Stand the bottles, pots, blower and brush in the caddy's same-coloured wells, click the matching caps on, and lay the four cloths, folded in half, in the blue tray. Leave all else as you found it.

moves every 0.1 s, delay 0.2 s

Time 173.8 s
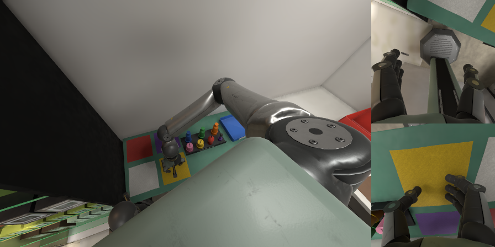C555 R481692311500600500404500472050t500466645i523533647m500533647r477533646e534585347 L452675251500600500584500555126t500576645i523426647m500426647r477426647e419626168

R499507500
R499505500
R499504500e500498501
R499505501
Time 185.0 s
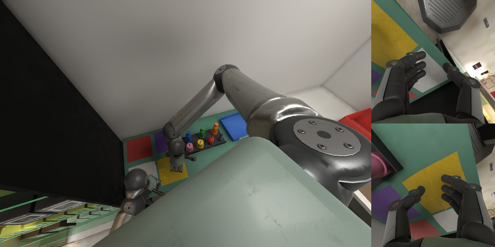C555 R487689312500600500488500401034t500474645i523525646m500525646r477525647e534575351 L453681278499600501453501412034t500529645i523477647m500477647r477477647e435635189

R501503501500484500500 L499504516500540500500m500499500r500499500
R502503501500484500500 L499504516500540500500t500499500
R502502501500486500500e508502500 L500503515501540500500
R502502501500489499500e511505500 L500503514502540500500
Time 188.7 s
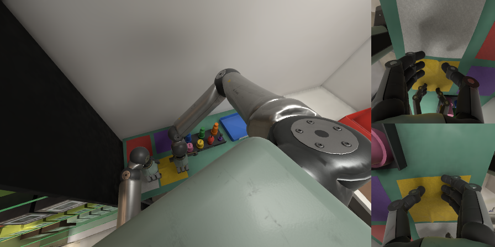C555 R490697314500600500531500405033t500474645i523525646m500525646r477524646e535578350 L454687302506600502469500595034t500527645i523475647m500475647r477475647e456636212

Rt500510497i500494499m500494499r500494499
Rt500507498i500495499m500494499r500495499
Rt500494504i500502502m500502502r500502502
Rt500494504i500500502m500499502r500499502
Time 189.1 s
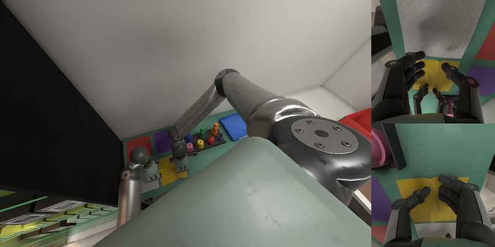C555 R490697314500600500531500405016t500486641i523519645m500519645r477518645e535578350 L454687302506600502469500595034t500527645i523475647m500475647r477475647e456636212

R499501500t500493504i500502502m500501502r500502502
Rt500501500i500500501m500500501r500499500
Rt500500501i500500501m500499500r500499500
Rt500502500i500499500
Rt500506498i500497499m500497499r500497499
Rt500511495i500494498m500494498r500494498
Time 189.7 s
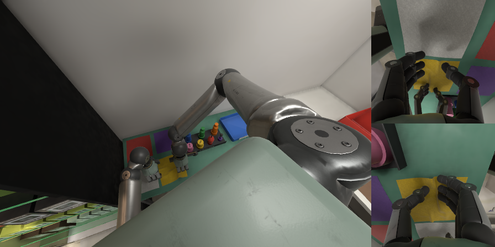C555 R490697314500600500531500405017t500483644i523517646m500517646r477517646e535578350 L454687302506600502469500595034t500527645i523475647m500475647r477475647e456636212

Rt500512495m500493498r500494498
Rr500495499
Rt500505499i500497500
Rt500493505i500502502m500503502r500503502
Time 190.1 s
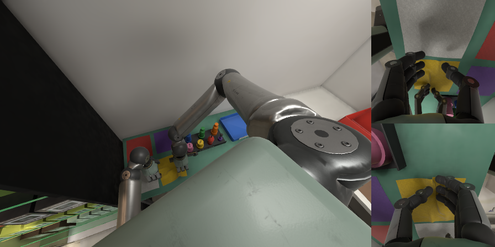C555 R490697314500600500531500405003t500492641i523513645m500512645r477512645e535578350 L454687302506600502469500595034t500527645i523475647m500475647r477475647e456636212

Rt500495505i500499502m500500502r500500502
Rt500497504m500499502r500499502
Rt500501502i500497501m500498501r500497501
Rt500503501i500496501m500496501r500496501
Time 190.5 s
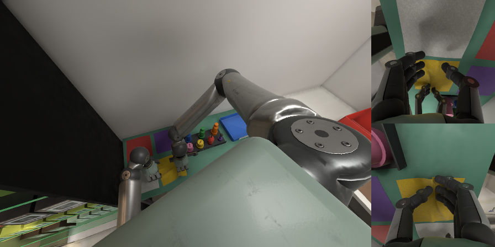C555 R490697314500600500531500405004t500490644i523512646m500512646r477511646e535578350 L454687302506600502469500595034t500527645i523475647m500475647r477475647e456636212

Rt500504500i500495500m500496500r500495500
Rt500505500i500494500m500495500r500494500
Rt500506499i500493499m500494499r500494499
Rt500506500i500498500m500494500r500494500
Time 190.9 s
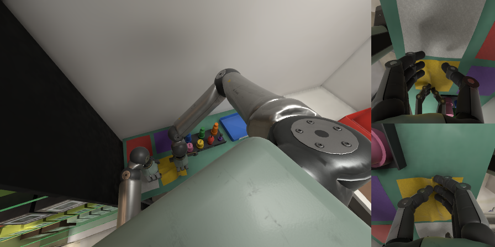C555 R490696314500600500531500405000t500491645i523510647m500509647r477509647e535578350 L454687302506600502469500595034t500527645i523475647m500475647r477475647e456636213

Ri500499499m500494500r500495500
Rt500502499m500493499
Rt500507496i500494498m500494497r500497498
Rt500512494i500492498m500491496r500495497
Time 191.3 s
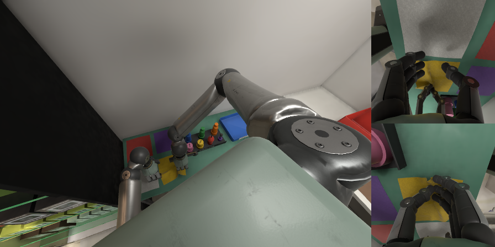C555 R490696314500600500531500405000t500494646i523508647m500507648r477502647e535578350 L454687302506600502469500595034t500527645i523475647m500475647r477475647e456636213

Rt500516492i500490497m500490495r500494496
hold
Rt500514493
hold
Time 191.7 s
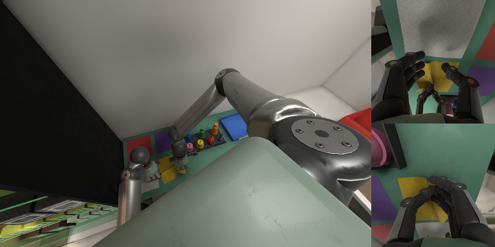C555 R490696314500600500531500405000t500496645i523500645m500508648r477497644e535578350 L454687302506600502469500595034t500527645i523475647m500475647r477475647e456636213

Rr500499500
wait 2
Rt500509495i500502501m500490497r500502501
Rt500499498i500508502m500496498r500509502
Rt500491500i500514503m500503499r500516503
Rt500489500i500513502m500504499r500516502
